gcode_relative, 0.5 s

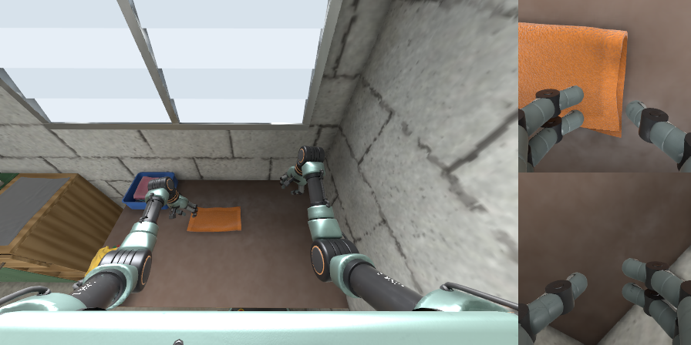R 578 -136 208, 10 17 -98, 70 69 19, 29, tips 0 -24 146, 12 23 147, -12 23 147. L 521 350 72, 0 -14 -99, 0 99 -14, 35, tips 0 27 145, 12 -26 147, -12 -26 147. Base. Head 0 50. Camera 132 1 858, 64 0 -77, 0 -100 0

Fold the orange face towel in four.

T1 G91 G1 X0.0 Y0.0 Z0.0 A0.0 B0.0 C0.0 S29.6
T2 G91 G1 X0.5 Y-1.6 Z-32.4 A0.0 B0.0 C0.0 S38.9
T2 M100 (thumb) 0.0 1.5 0.0
T2 M100 (index) 0.0 -1.9 0.1
T2 M100 (middle) 0.0 -1.9 0.1
